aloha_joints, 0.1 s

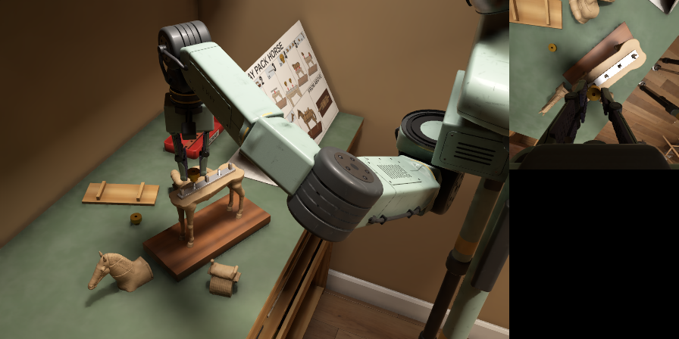R joints -78 114 72 105 62 99 -153, 638 140 210, 0 0 -100, -87 -48 1, 23. Torso joints 607. Base. Camera 228 809 792, 31 -74 -60, -91 -41 2
[-1.355, 1.988, 1.263, 1.834, 1.076, 1.735, -2.663, 0.19, 0.607, 0.000, 0.000, 0.000]

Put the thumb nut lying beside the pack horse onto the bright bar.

[-1.356, 1.989, 1.267, 1.837, 1.076, 1.730, -2.676, 0.11, 0.607, 0.000, 0.000, 0.000]
